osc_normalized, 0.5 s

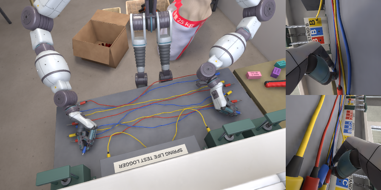R 675 -391 15, 85 -17 -49, 23 97 6, 0, tips 21 45 153, 24 73 156, 9 55 80. L 552 374 15, 33 81 -49, -94 34 -7, 0, tips 21 -45 153, 24 -73 155, 9 -54 83. Camera 966 -82 828, -57 -1 -82, 6 100 -6

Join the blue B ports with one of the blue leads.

[-0.036, 0.232, 0.362, -0.009, 0.007, 0.099, 0.99, -0.007, -0.050, 0.014, -0.005, 0.037, 0.020, 0.000, 0.007, -0.002, 0.024, -0.144, 0.344, 0.002, 0.006, -0.360, 1.00, -0.004, 0.042, 0.011, -0.009, -0.048, 0.021, 0.000, -0.007, -0.020]
